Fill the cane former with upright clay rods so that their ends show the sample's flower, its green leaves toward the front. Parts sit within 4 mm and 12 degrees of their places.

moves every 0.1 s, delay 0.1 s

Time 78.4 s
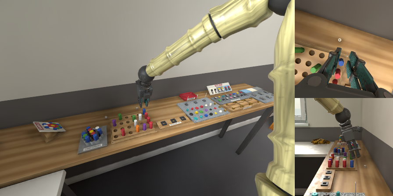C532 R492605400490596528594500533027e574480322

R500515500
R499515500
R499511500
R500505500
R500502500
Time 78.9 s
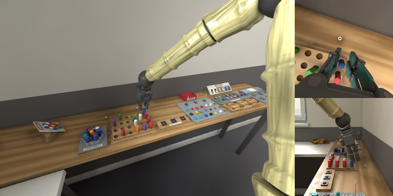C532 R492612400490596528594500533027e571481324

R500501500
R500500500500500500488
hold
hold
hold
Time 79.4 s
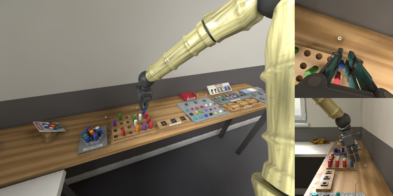C532 R492612400490596528594500533018e571481324

hold
R500500499500500500496
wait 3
R499493500e504500499
R499485500e507498495
R496474497e508494490
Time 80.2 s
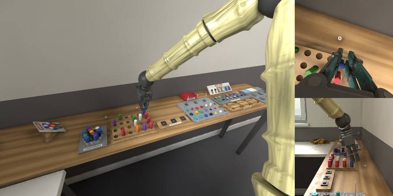C532 R492611400490596528594500533017e572481324

R489466493e505491487
R477467486e494488487
R466475480e482488489
R460486477e473489491
R458493475e469492493
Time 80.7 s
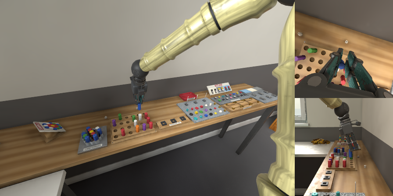C532 R483596394490596528594500533017e570476317

R458498475500500500500e467493494
R458500475e466495494
R457500475e466496494
R457500475
R458501475
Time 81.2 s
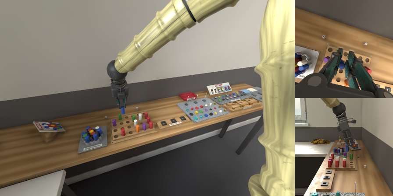C532 R459594380491596528595499533017e551471313

R457501475
R457501475e467500494
R459501475e470502495
R465502479
R472501483
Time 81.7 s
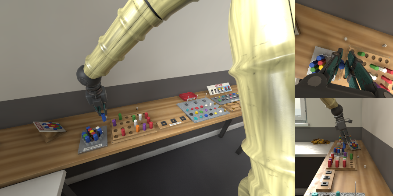C532 R436595366491596528595499532017e531471308

R482500489
R491500495
R497500498
hold
hold
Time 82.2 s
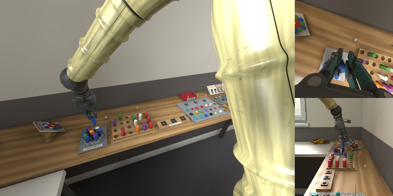C532 R427595361491596528595500533017e523471306

hold
R500506500
R500513499
R500519499500500499500
R500522499
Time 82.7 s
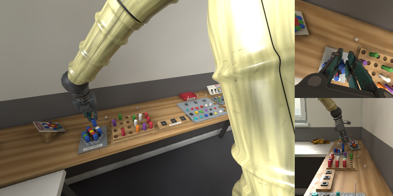C532 R427599361491596528594500533017e522471306

R500522499e489507506
R501520499e492506506
R501515500e493504503
R500510500e495503501
R500505500e497501501
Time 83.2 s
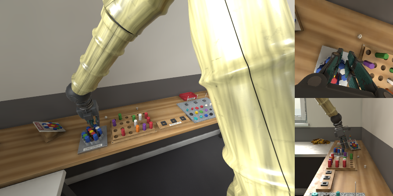C532 R427609361491596528595499533017e516475308

R500502500500500500510e499500500
R500500500500500500506
hold
hold
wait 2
R500490500
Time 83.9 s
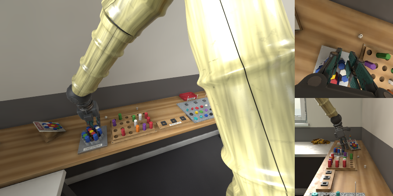C532 R427610361491596528594499533024e515475308

R501482500
R502482501
R505488504500500500503
R512494513
R521498521
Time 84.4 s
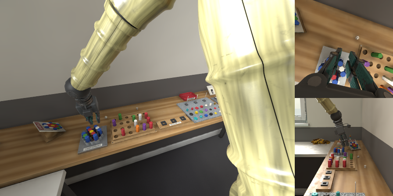C532 R428604361491596528594499533024e520473307

R528500527e526503516
R532502530
R533503531
R532503531500500500500
R528503527
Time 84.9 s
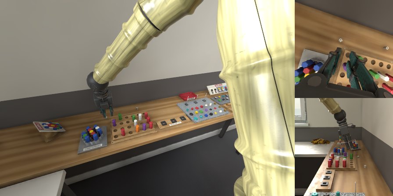C532 R442603375491596528594499533027e533475315

R523503522e520506512
R515502514e514504508
R507501507
R502500502
hold
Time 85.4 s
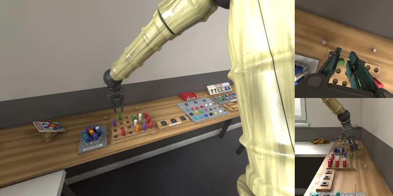C532 R454605387491596527594500533027e542477320

hold
R500508500
R500515500
R500515500
R500511500
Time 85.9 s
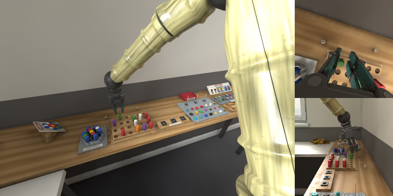C532 R454608387491596528594500533027e540478321

R500505499
R500502499
R500500500
hold
R500500500500500500488
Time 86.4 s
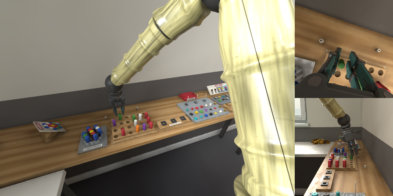C532 R454612387491596528594499533027e538479322

hold
hold
hold
hold
R499499500500500500496
hold
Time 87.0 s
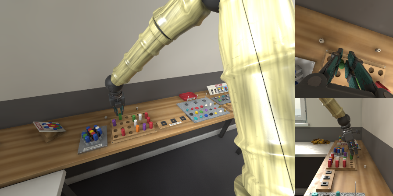C532 R454612387491596528594499533018e538479322

R500500500
hold
R500496500
R500490500
R499480497
R497469494e515491491
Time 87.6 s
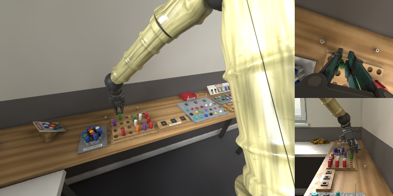C532 R454609387491596528594499533017e539478321

R492465486
R485470476
R479480467
R476491462e484489480
R475498460e481492482
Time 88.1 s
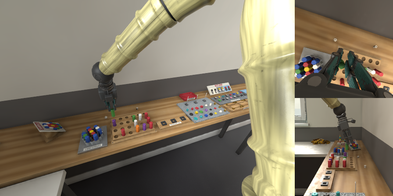C532 R447594375491596528594499533017e541471312

R476500460
R475501459499500500500
R475501460
R478503464e480496483
R482502469e484497487
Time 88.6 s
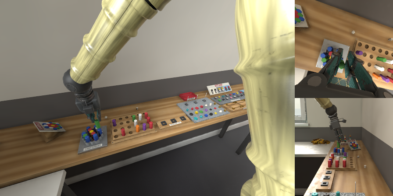C532 R433594352492596528595499533017e529467300

R487501478e489498491
R492500487e493499495
R496501494e497501499
Re499501500
hold
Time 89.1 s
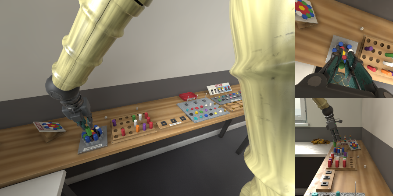C532 R428595344491596527595499533017e523465295

R500499500
hold
R500502500500500499500
R499507500
R499510500
R500511500
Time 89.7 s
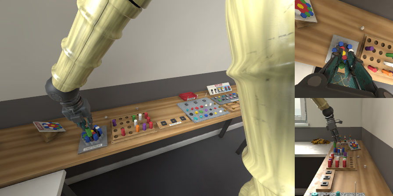C532 R428597344492596527594498533017e521466295

R501512501
R500515501
R499516500e490505503
R500514500e491504503
R500510500e493503502
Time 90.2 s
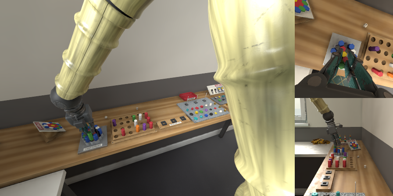C532 R428604344492596527594498533017e517468296

R500506500e496502501
R500503500500500500510e498501500
R500500500500500500506e499500500
hold
hold
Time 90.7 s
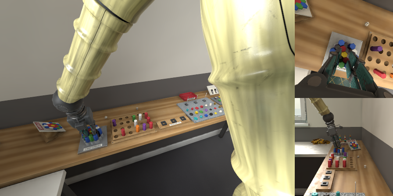C532 R428607344492596527595499533023e514469296

hold
hold
hold
R500496500
R501492500
R507491502
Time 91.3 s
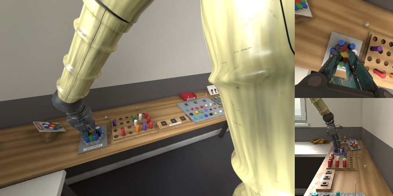C532 R428606344492596527594499533024e515469296

R514493504500500500503e515496501
R525496508e522495503
R534498511e528494503
R538499511e530495502
R539501511e529495502
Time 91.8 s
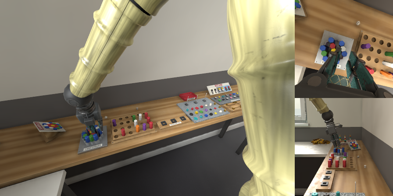C532 R438603347492596527594499533027e525466297

R538502512501500501500e528496502
R537503512
R534503510
R529503509
R519502506
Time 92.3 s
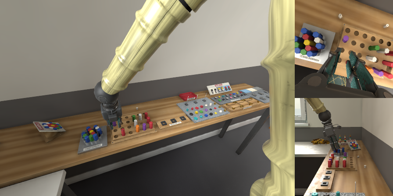C532 R459604354490596528594500533027e540464298

R510501503
R504499501
hold
R500500500
hold
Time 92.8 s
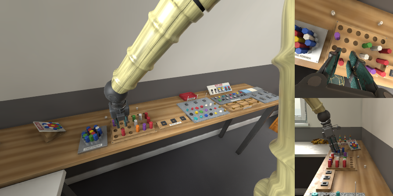C532 R465605356491596528594500533027e544463298

R499501500
R500507500
R500514500e491504506
R500515500e490504507
R500511500e490502504
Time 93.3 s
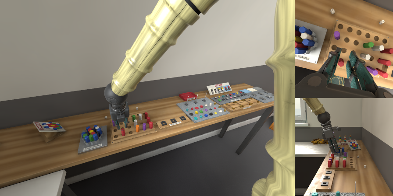C532 R465608356491596528594499533027e542464299

R500506499e493501501
Re497501500
R500501500
R500500500500500500488
hold
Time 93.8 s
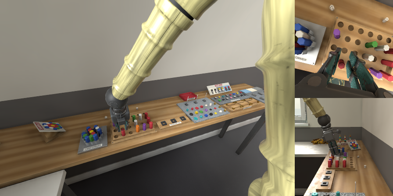C532 R465612356491596528594499533027e539465300

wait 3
R500500500500500500496
hold
hold
R500493500
R499485500
R494474498
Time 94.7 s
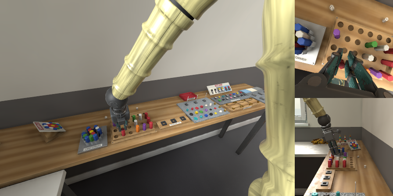C532 R465610356491596528595499533017e540465300

R486469497
R473472495
R463479492e488501499
R457486491
R456491491
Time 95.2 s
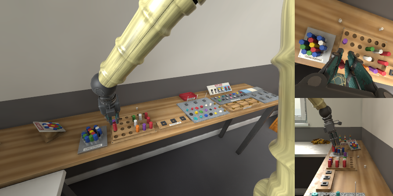C532 R454596353491596528595499533017e542463297

R455495491
R455498491e469507503
R461501493
R470502495
R480502495
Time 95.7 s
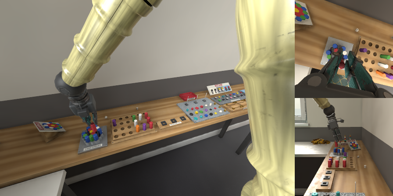C532 R430594349492596528595499532017e525466297

R490502497
R496501500
hold
hold
hold
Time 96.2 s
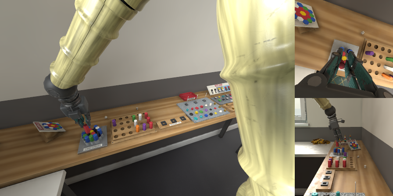C532 R424595347491596528595499533017e520467297

R500504499
R500509499500500499500
R500511499
R500511500
R501513500
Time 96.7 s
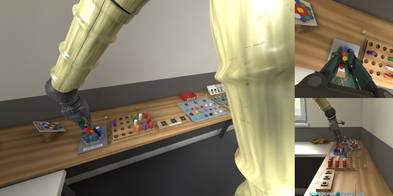C532 R424599347492596528594498533017e518468297

R501515500
R500515499e492505504
R500514499
R500509500
R500504500500500500510
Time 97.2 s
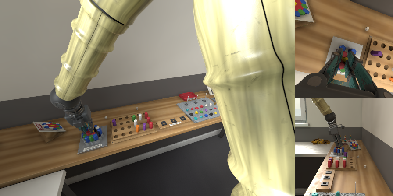C532 R425606347492596528594498533017e513470298

R500501500500500500506
hold
hold
hold
hold
R500495500
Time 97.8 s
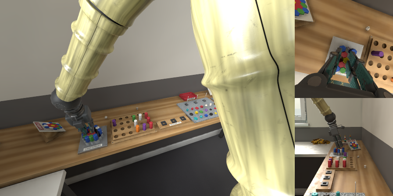C532 R425607347492596528594499533024e512470298

R501491501
R506491504
R512494508500500500503
R522496515
R530497521e527498511
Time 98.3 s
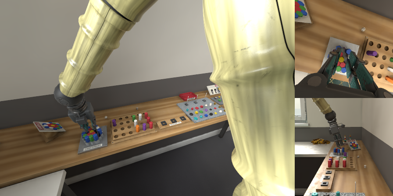C532 R429604350492596528594498533027e516469298

R536498524500500501500e532499513
R539500526e533499513
R539500526e532500512
R538500526e531501511
R539500527e531502511
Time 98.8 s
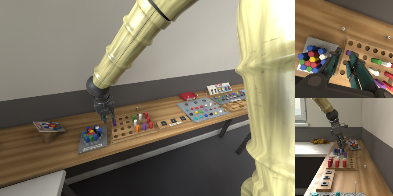C532 R449603364491596528594500533027e533468305

R539501527e532503511
R538502527
R537503526
R533503522500500500500
R526503517e522505508
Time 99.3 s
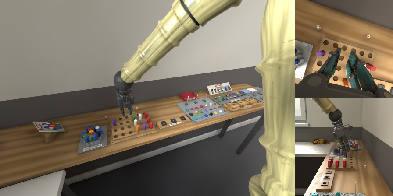C532 R470604379491596528594500533027e551471311

R517502511e514503505
R509501506e506501502
Re501500500
hold
hold
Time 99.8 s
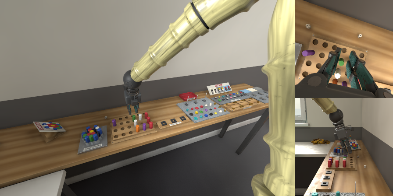C532 R477605383490596527594500533027e559472314

R500500500
hold
R500504500
R500511500
R500515500
R500513500
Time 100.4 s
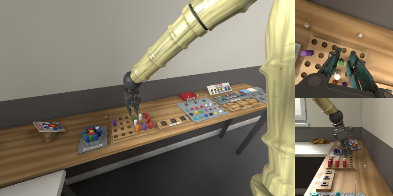C532 R477607383490596528594500533027e557473315

R500508500
R500504500
hold
hold
R499500499500500500488
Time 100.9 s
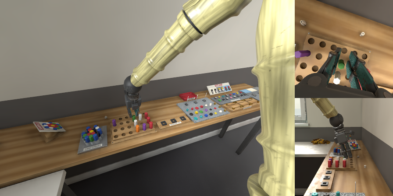C532 R477612383491596528594500533027e554474316

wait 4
R500500500500500500496
hold
hold
R500493500
R499485499
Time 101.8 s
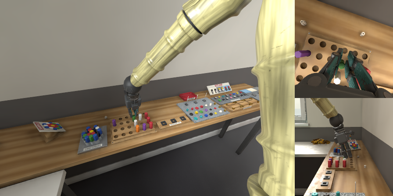C532 R477612383490596528594500533017e554474316

R496474496e514495491
R491467493e513493488
R480468485e502491485
R469475476e488490485
R462485472e477491486
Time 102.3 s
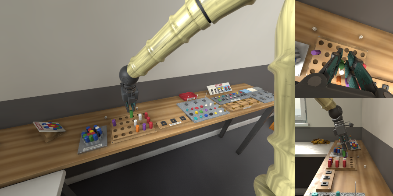C532 R472598379490596528594500533017e558470310

R460493471e471493488
R460498470e469495489
R460500469
R460502469499500501500
R461502471
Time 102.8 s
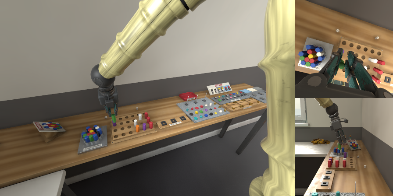C532 R450593363491596528595499533017e541466302

R467502476e474500492
R475502481e481500495
R485501488e489500496
R492500493e495500498
R496500497e499500500
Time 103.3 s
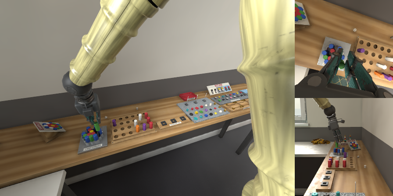C532 R435595351490596527595500533017e528466298

hold
hold
hold
R500504500
R500509500
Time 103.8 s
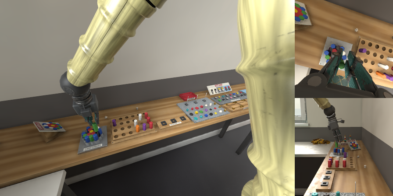C532 R434595350490596527594501533017e528466298

R500511500
R499511499
R499513499
R499516500
R499516501e490505504
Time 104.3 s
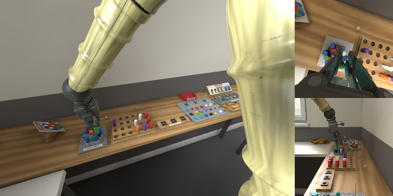C532 R433601350490596527595500533017e523467298

R500513500e492504503
R500508500e495502501
R500503500500500500510e497501500
R500501500500500500506e499500500
hold
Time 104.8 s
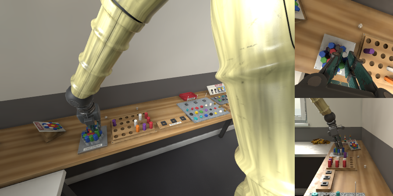C532 R433607350490596527594501533018e519469299

hold
R500500499
hold
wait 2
R500496500
R501492500
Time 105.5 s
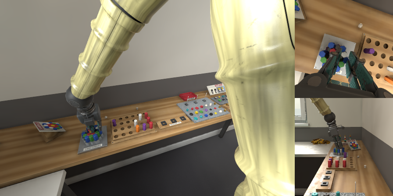C532 R433607350490596527594501533024e519469299

R506491503
R513493506500500500503
R524495511e522497504
R534497514e528497506
R540499517e532497506
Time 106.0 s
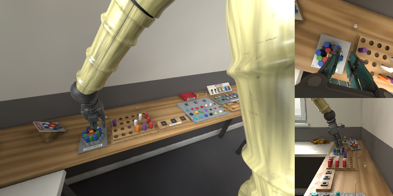C532 R439603353490596527594501533027e526467300

R542500518e532498506
R542500519e533499506
R542500518501501499500e533499505
R541499518e533500504
R541499517
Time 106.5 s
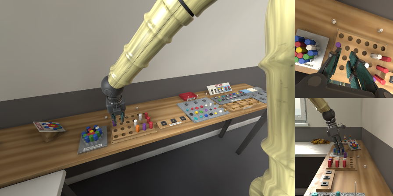C532 R462603363490596527595501532027e545466303

R542500518
R542502518
R541503518e534505505
R540503518
R536503516
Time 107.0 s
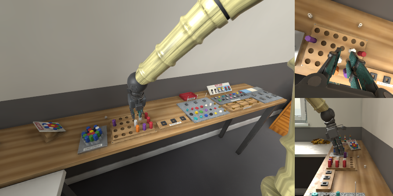C532 R485604373490596528595500532027e564468305

R528502512
R518501508
R509501504
R504500502
hold
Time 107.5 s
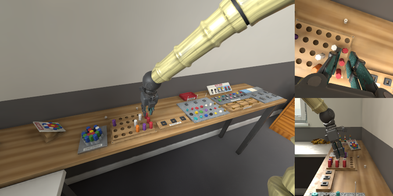C532 R499605379490596528595500532027e575470306

hold
hold
R499508500
R499515499e491503508
R499515500
